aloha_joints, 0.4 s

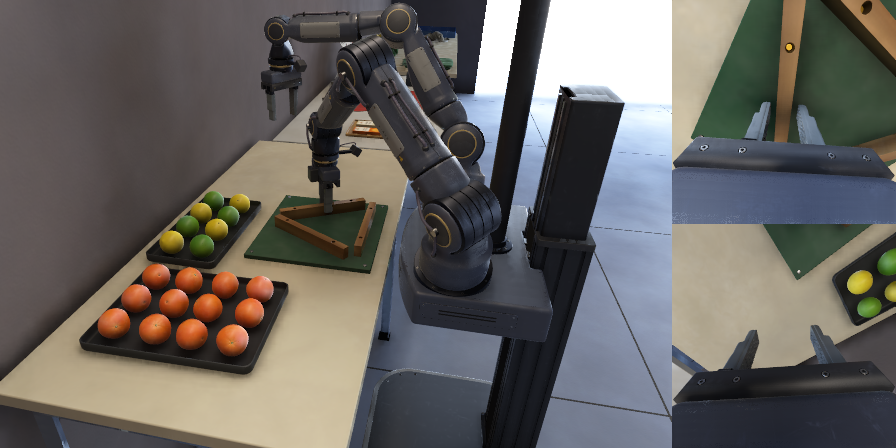R joints 1 34 4 60 -22 87 34, 561 -282 230, 0 0 -100, 50 86 0, 68. L joints -43 58 1 85 -19 53 88, 401 -135 29, 0 0 -100, -50 86 0, 34. Torso joints 516. Base. Camera 116 1043 628, 19 -86 -48, -98 -22 1
[-0.759, 1.011, 0.021, 1.488, -0.337, 0.919, 1.543, 0.31, 0.011, 0.585, 0.062, 1.052, -0.388, 1.521, 0.590, 0.61, 0.516, 0.000, 0.000, 0.000]

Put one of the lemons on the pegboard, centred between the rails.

[-0.671, 0.929, 0.009, 1.432, -0.337, 1.011, 1.432, 0.62, 0.010, 0.586, 0.062, 1.051, -0.388, 1.521, 0.591, 0.61, 0.516, 0.000, 0.000, -0.001]
